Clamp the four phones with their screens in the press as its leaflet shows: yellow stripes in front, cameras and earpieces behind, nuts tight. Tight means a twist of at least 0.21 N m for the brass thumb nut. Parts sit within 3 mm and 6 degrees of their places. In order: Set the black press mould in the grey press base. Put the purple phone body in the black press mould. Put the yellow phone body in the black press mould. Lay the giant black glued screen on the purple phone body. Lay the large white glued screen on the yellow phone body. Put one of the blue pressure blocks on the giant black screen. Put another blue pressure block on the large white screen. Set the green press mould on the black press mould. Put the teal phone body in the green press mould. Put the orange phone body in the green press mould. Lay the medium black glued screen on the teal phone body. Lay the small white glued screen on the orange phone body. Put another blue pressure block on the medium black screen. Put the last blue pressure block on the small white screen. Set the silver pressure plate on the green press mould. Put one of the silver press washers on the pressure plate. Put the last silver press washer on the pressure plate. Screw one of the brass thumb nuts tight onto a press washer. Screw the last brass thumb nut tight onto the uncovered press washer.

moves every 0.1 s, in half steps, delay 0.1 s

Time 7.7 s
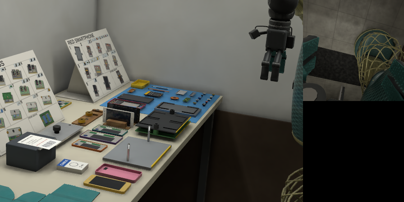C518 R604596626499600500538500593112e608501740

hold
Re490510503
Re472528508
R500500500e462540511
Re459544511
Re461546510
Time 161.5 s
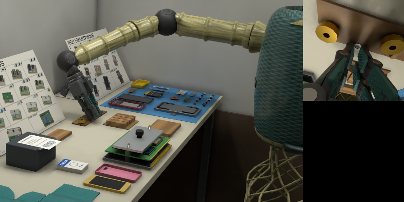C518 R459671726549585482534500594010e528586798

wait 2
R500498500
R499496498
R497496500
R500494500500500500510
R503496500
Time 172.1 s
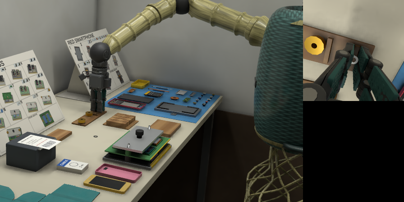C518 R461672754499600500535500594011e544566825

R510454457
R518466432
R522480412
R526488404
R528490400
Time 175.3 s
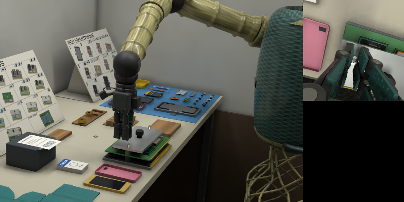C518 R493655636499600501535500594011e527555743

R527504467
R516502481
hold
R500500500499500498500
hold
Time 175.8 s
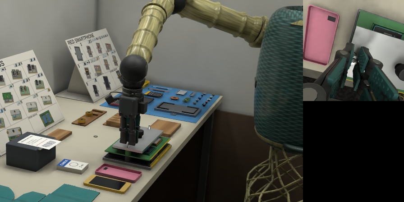C518 R497656630499600501535500594011e528555737

hold
R500504500
R500508500
R500510500
R500510500
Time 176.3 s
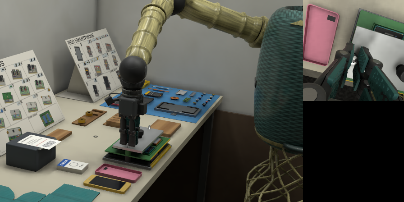C518 R497658630499600500535500594011e528556738

R501510502
R501508502
R500498500
hold
hold
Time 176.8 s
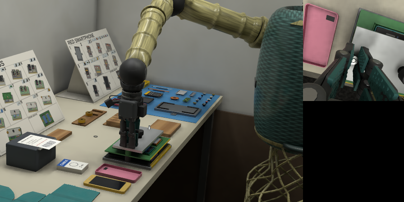C518 R497659630499600500535500594011e527557737

hold
hold
hold
R500498500500500500503
hold
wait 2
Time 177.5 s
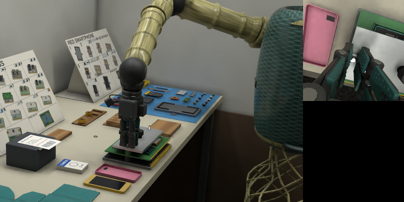C518 R497659630499600500535500594014e527557738

hold
hold
R500500500500500500508
hold
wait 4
R498480504499502498500
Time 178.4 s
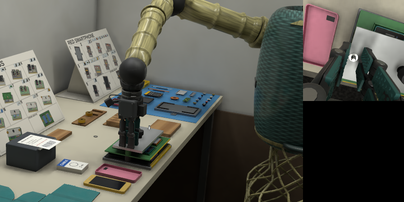C518 R497659630499600500535500594022e527557738

R495464512496504495503
R487470525491510492500
R480490535485516486500
R475502545483518483500
R474508549482520482500
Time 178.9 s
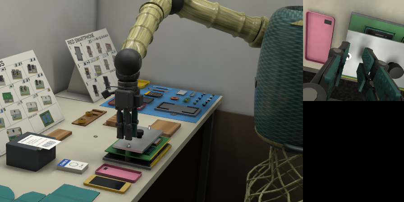C518 R495653635505600493542504591025e526558747

R474508549480522483500
R472510547480522483500
R474512546480520480500
R472512547480520480500
R474514549480522483500e503546574
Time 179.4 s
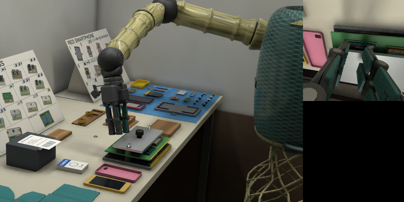C518 R487656648519594473560511579025e523570770

R474514549480522483500
R474514549480520483500
R472516547479520481500
R472518547480522480500
R472516547482522482500
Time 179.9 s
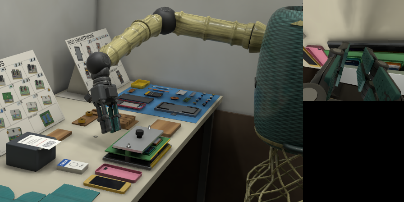C518 R480660662527583451577513563025e525585790

R472516547480520483500
R472516547480520483500
R472518550480522483500
R471516549480522483500
R472516547480522480500e525552544
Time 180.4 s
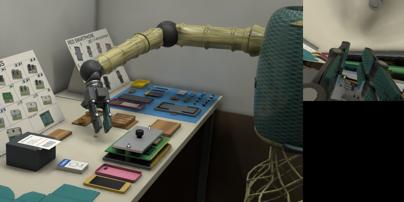C518 R472665676527567431590508543025e531602806

R474516546482520482500
R479514537484516487500
R485508523488512492500
R493504511
R498500504499502498500
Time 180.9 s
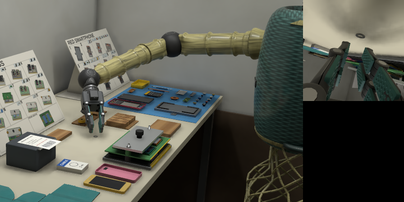C518 R466669687523551417596501527025e537614816

hold
R500500500
hold
hold
hold
R500502500500500500494
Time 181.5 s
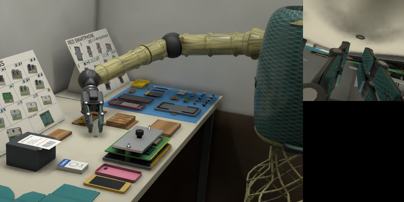C518 R465669687522551417597500526025e537614817

R500508500
R503510500
R503510500
R502510499
R502512499
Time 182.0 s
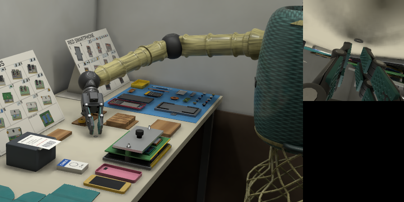C518 R466671688522551417597500526019e537616817

R500512500
R501508502
R500500500
hold
hold
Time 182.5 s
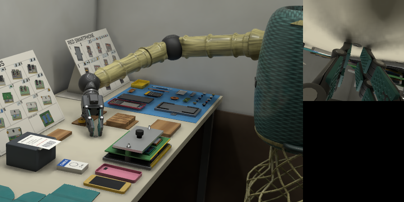C518 R466672688522550417597500526019e538617816

hold
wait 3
R500500497500500500494
hold
hold
hold
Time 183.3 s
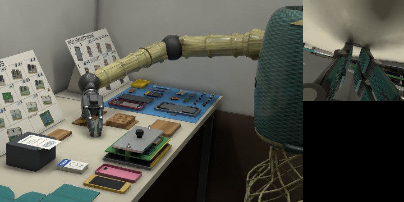C518 R466672687522550417597500526014e537617816

hold
hold
R500494500
R500490500
R500492500
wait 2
R511478498
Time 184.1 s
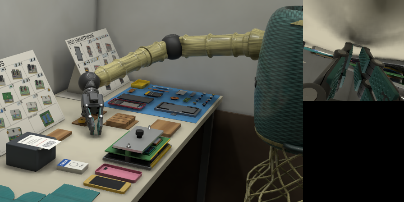C518 R466671687522551417597500526014e537616816

R526458496
R544452494
R559460489
R566464491
R570466490
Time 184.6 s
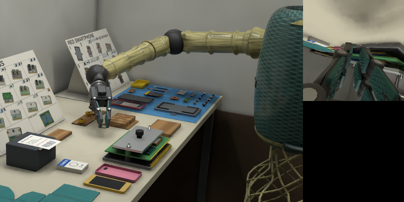C518 R475662686522551417597500526014e540611822

R570470490e516468531
R572470489
R573474490
R575480489
R575488489
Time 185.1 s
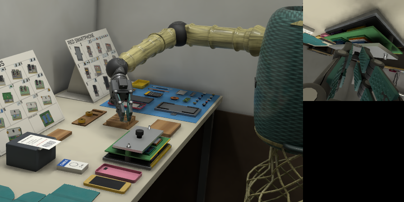C518 R492654683522551417597500525014e544603831

R572494489
R560496490
R544498494
R526500496
R511502498
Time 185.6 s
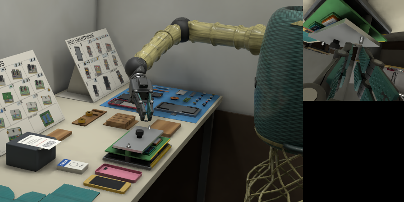C518 R512652680522551416597500525014e548599836

Re499494498
hold
hold
hold
hold
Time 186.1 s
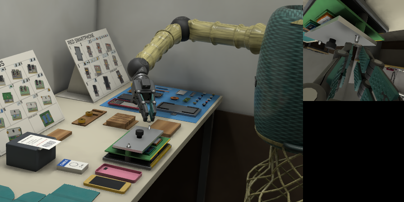C518 R513652680522550417597500526014e548598836

hold
R502504490
R504508480
R505508478
R504506483
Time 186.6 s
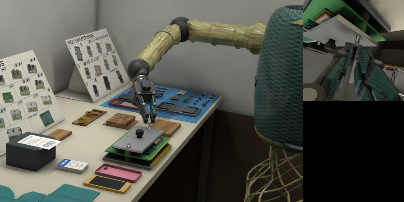C518 R514653677522550417597500526014e547599834

R502504490
hold
R500500500
hold
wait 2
R500502500
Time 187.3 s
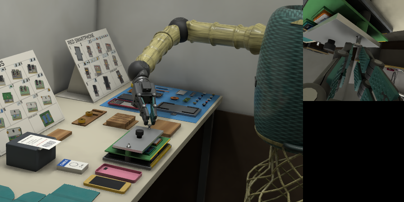C518 R514654676522550417597500526014e545599832

R500506500
R500510500
R500512497
R500512497
R500510500
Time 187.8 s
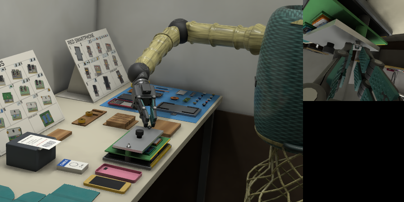C518 R514656676522550417597500526015e545600832

R500496500
hold
hold
hold
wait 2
R502498499500500500508
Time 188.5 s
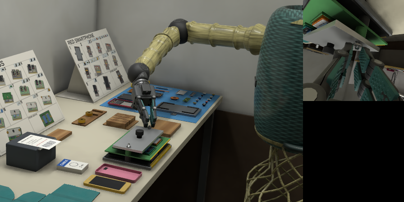C518 R514656676522550417597500526014e545601832

hold
R500500500
hold
hold
hold
R496482501501498502500
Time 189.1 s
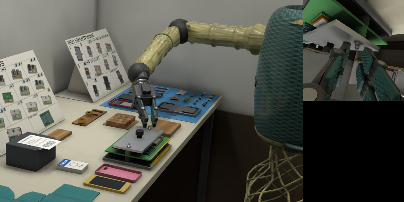C518 R514656676522550417597500526022e545601832

R490468506505496503522
R476476515509490508500
R463494521513486512500
R451506529517482517500
R449512533520480517500
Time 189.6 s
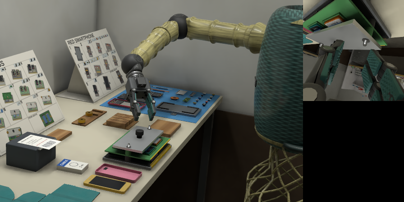C518 R508652680525559423594505534044e544595831

R446512533521478519500e481462469
R446514533521478519500e481464469
R445514534521478519500e482470470
R446514533521478519500e481468466
R446518533521480519500e483468465
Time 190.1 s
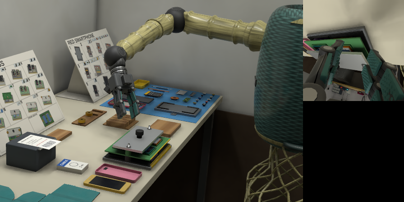C518 R493655690528576442583512555044e540587824

R446514533521480519500
R445512534521478519500
R446512533520478520500
R445516534520480520500
R445516534521480519500
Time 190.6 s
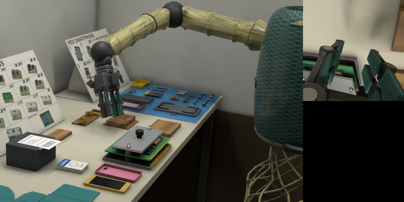C518 R478659699523590462568513573044e535580815

R445514534523478520500
R446514533523478520500
R446514533520480520500
R445514534520478520500
R445514534521478519500
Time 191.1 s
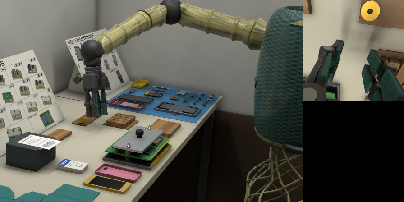C518 R462663709512598484550508587044e532575806

R448512531521480519500
R458512525516484515500
R470508518510488512500
R485504510507494508500
R496500501
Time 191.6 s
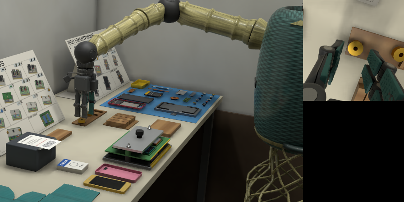C518 R451665717500600500535500594044e530572800

hold
hold
R494518502500500500492
R487532503
R490532503
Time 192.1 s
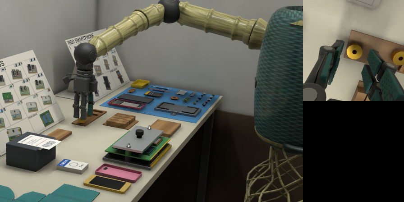C518 R450668717500600500535500594038e530573799

R496524501
R500512500
hold
hold
R500498500500500500464
hold
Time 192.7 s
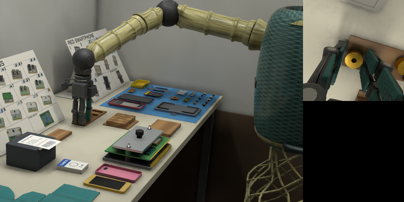C518 R449672717499600500535500594036e529576798

R502500499
hold
hold
hold
R505476493
R510452484
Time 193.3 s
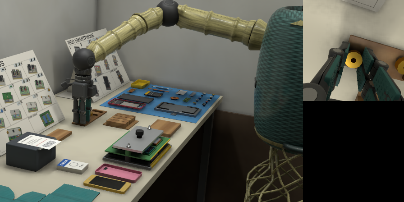C518 R449672717499600500535500594025e529576798

R523446459
R536460435
R546474418
R551480409
R554484406
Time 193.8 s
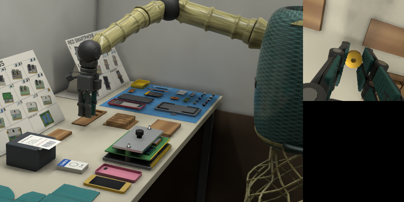C518 R456661704499600500535500594025e528569793

R553484408e490476445
R553484408
R553484408
R554486406
R553482408
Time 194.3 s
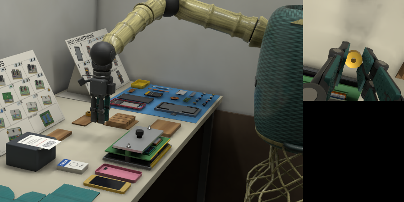C518 R471657678499600500535500594025e526563778

R553482408
R553484408
R553484408
R553486408
R553490408
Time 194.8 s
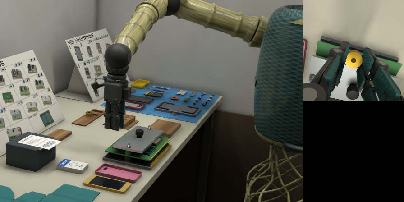C518 R485653652499600500535500594025e525560759

R551498412500498500500
R541510431
R528520453500500500500
R512514477
R503504495
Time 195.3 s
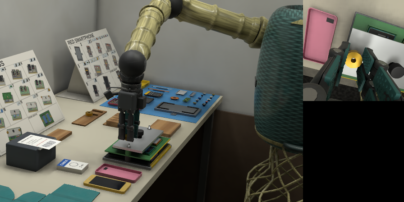C518 R497654631499600501534499594025e526561742

hold
R501500502
hold
hold
R500500500
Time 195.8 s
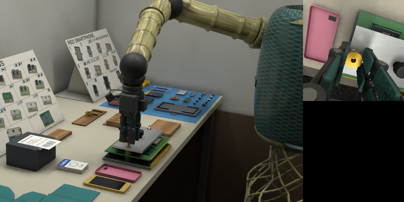C518 R497654630499600501534500594025e525561741

R500506500
R500510500
R500510500
R500510500
R500508500
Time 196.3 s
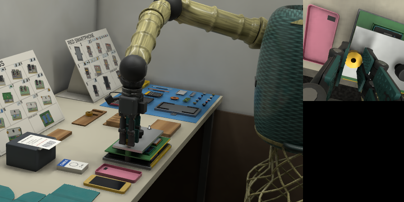C518 R497657630499600501534500594025e525562741

R500498500
hold
hold
hold
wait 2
R500500500500544500504
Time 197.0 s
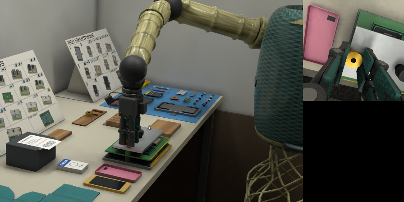C518 R497657630499600501534500594025e525563741

R500500500500588500500
R500500500500602500500
R500500500500602500500
R500500500502602499500e514464483
R500500500502604499500
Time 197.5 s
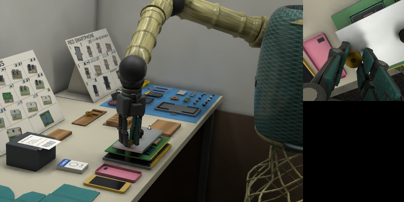C518 R497657630500600501592500539025e527557738

R502500499502604499500
R502500499502606499500
R503500500502608499500e520458475
R503500500502608499500
R503502500502608499500
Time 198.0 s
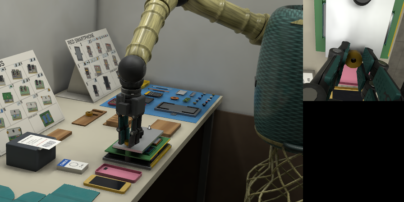C518 R497657630501600500581499442025e531547732

R503502500502608499500
R503502500502608499500e530456461
R503502500502606499500
R502502499503600500500
R502502499503592500500e516484479
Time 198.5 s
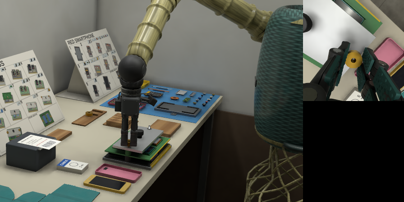C518 R497657630501600499492499400025e538536724

R502502499502588499500e505496493
R500502500502586499500e502498496
R500502500502586499500e500502500
R502502499502586499500e497506505
R502502499502586499500e498502501
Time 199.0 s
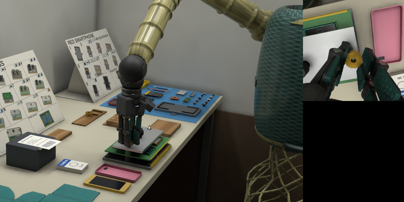C518 R497657630500600499420499440025e541533721

R500502500502576499500e500500500
R502502499500542500500
hold
hold
R500500500500500500500
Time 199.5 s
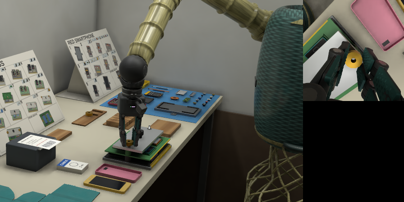C518 R497657630499600499402499480025e541533721

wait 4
R500500500500498500511e494508508
R502502499500490500500e483520520
R500502500499454498500e470536536
R498500501500418500500
R500500500500400500500
